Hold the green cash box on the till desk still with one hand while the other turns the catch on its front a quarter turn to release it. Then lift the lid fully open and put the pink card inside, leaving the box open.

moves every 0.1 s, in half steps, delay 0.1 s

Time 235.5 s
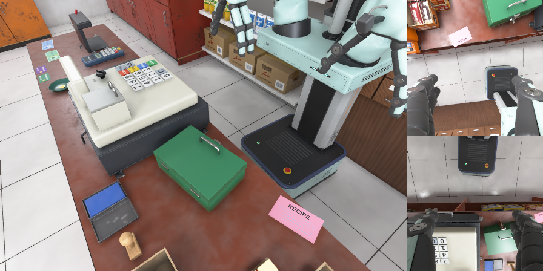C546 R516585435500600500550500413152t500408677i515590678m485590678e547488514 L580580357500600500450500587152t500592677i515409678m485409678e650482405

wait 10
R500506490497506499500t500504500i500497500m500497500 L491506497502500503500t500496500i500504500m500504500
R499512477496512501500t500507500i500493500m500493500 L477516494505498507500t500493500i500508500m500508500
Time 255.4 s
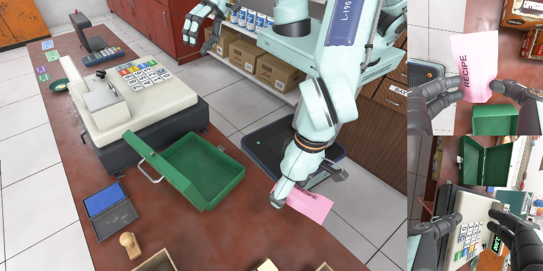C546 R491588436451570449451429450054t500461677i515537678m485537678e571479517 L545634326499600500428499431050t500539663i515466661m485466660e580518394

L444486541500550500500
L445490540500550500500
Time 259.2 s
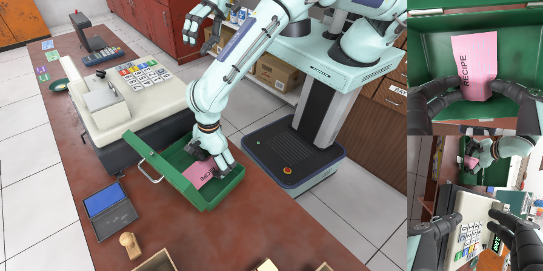C546 R491588436451571449451429450054t500461677i515537678m485537678e571479517 L497656363500600500429500571055t500541667i515463665m485463665e562540402

L500486500t500505506i500493509m500493509
L500484500
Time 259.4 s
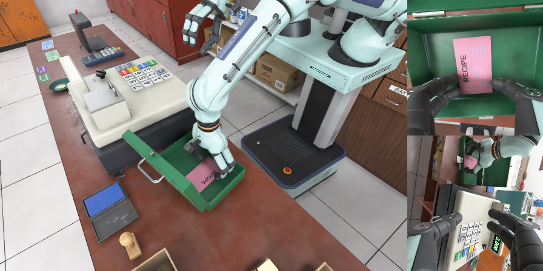C546 R491588436451571449451429450054t500461677i515537678m485537678e571479517 L497655363500600500429500571069t500546675i515455676m485455676e562539402

L502476499t500503501i500500501m500500501
L502466499t500500499
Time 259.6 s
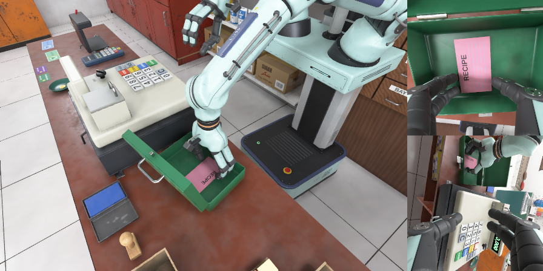C546 R491588436451571449451429450054t500461677i515537678m485537678e571479517 L497652363500600500429500570071t500547676i515454677m485454677e563537402

L501456502
L503446505
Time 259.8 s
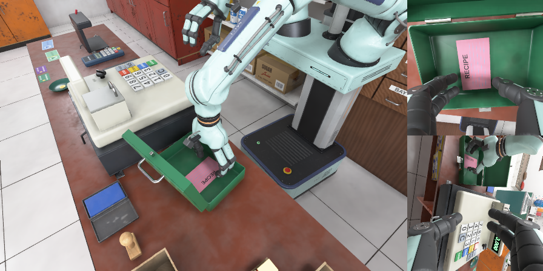C546 R491588436451571449451429450054t500461677i515537678m485537678e571479517 L497649362500600500429500571071t500548675i515454677m485454677e563536402

L513426508
L522408511
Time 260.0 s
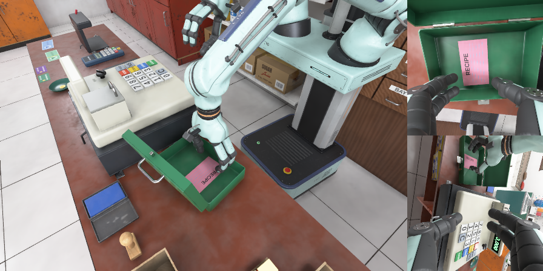C546 R490588436451571449451429450054t500461677i515537678m485537678e571479517 L498643363500600500429500571070t500547675i515454677m485454677e565532403

L544408518
L565420521
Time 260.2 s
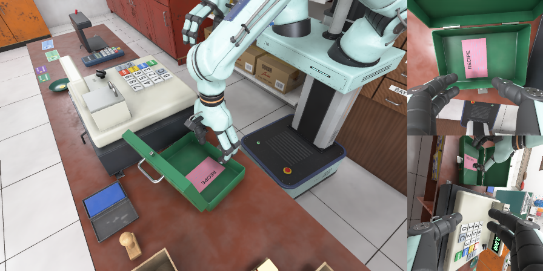C546 R490588436451571449451429450054t500461677i515537678m485537678e571479517 L502631365499600500429500571070t500547675i515454677m485454677e571520406

L581434522
L586444523
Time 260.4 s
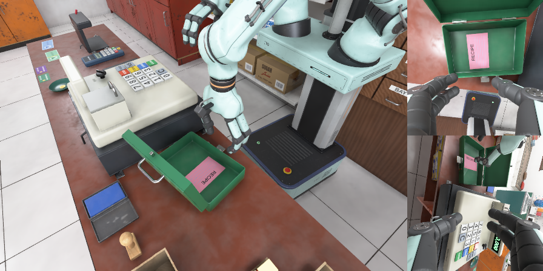C546 R490588436451571449451429450054t500461677i515537678m485537678e571479517 L508625367499600500429500571070t500547675i515454677m485454677e574515407

L582454521
L571462519
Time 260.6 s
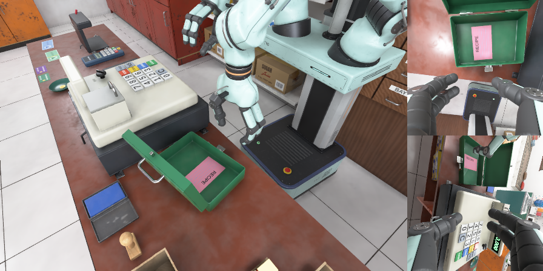C546 R491588436451571449451429450054t500461677i515537678m485537678e571479517 L520618369499600500429500571070t500547675i515454677m485454677e585503409

L552474515
L533484509
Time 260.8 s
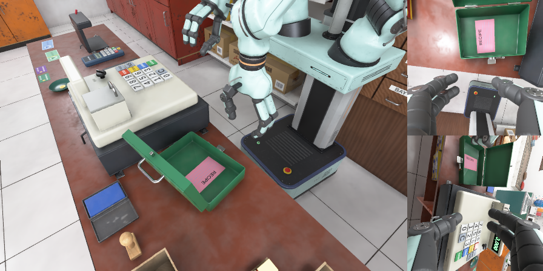C546 R491588436451571449451429450054t500461677i515537678m485537678e571479517 L526615371499600500429500571070t500547675i515454677m485454677e590498410

hold
hold
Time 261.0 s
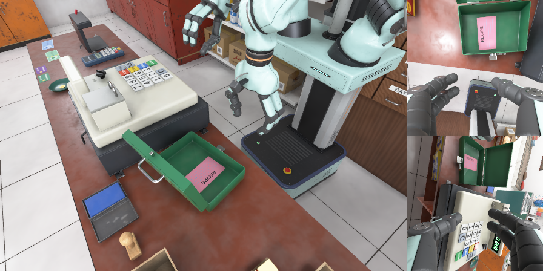C546 R491588436451571449451429450054t500461677i515537678m485537678e571479517 L527614371499600500429500571070t500547675i515454677m485454677e591497410

L500500500
hold
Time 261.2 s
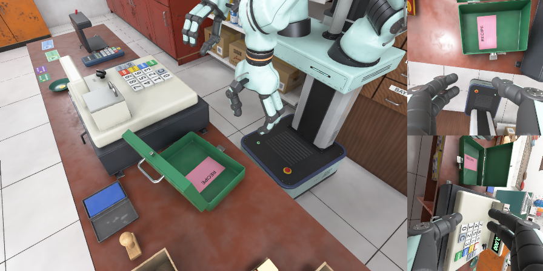C546 R491588436451571449451429450054t500461677i515537678m485537678e571479517 L527615371500600500429500571070t500547675i515454677m485454677e591497410

hold
hold
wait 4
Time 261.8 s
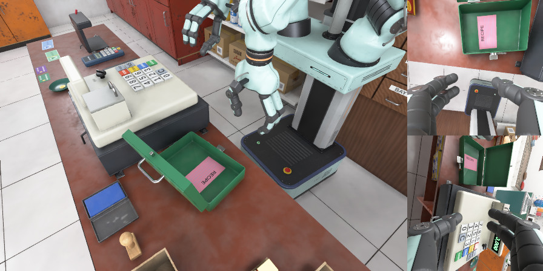C546 R491588436451571449451429450054t500461677i515537678m485537678e571479517 L527614372500600500429500571070t500547675i515454677m485454677e591497410

hold
hold
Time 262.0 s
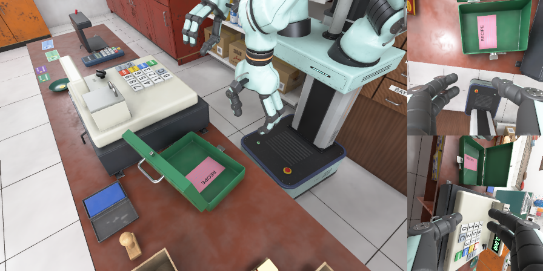C546 R491588436451571449451429450054t500461677i515537678m485537678e571479517 L527614372500600500429500571070t500547675i515454677m485454677e591497410

hold
hold
